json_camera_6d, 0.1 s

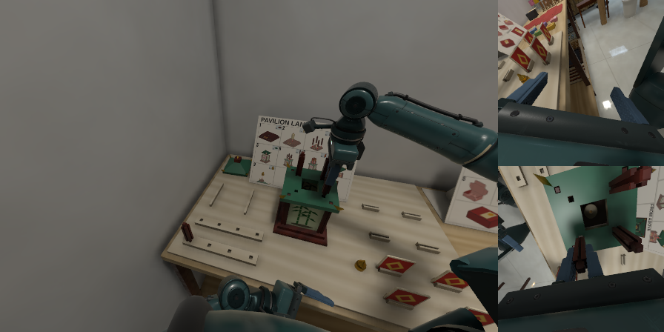R 221 32 495, 0 79 62, 28 -59 76, 18. L 153 362 400, 90 44 7, -41 88 -24, 110. Base. Camera 590, 0 -79 -62
{"right": {"position": [0.221, 0.032, 0.495], "rotation": [-0.960, -0.170, 0.223, 0.280, -0.591, 0.756], "gripper": 0.018}, "left": {"position": [0.153, 0.362, 0.400], "rotation": [0.168, -0.185, -0.968, -0.409, 0.881, -0.239], "gripper": 0.110}, "base": [0.000, 0.000, 0.000]}

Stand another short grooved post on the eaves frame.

{"right": {"position": [0.221, 0.034, 0.497], "rotation": [-0.960, -0.170, 0.223, 0.281, -0.591, 0.756], "gripper": 0.000}, "left": {"position": [0.153, 0.362, 0.400], "rotation": [0.168, -0.185, -0.968, -0.409, 0.881, -0.239], "gripper": 0.110}, "base": [0.000, 0.000, 0.000]}
